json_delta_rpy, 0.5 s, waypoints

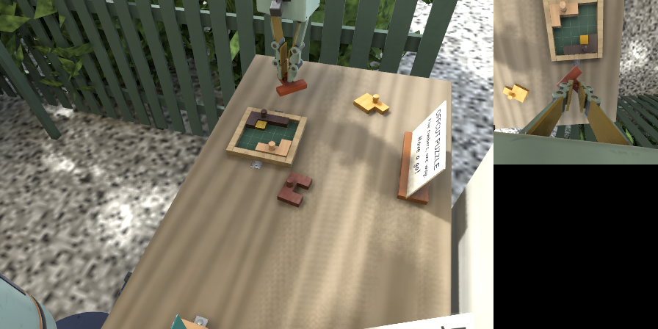R 804 -433 103, 1 0 -100, 21 98 0, 15. Camera 32 -636 675, 59 27 -76, 33 -94 -7

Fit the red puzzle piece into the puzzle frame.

{"arm": {"position": {"x": -81.0, "y": -10.5, "z": 0.7}, "rotation": {"roll": -0.1, "pitch": 0.6, "yaw": 40.8}, "grip": 0.00}}
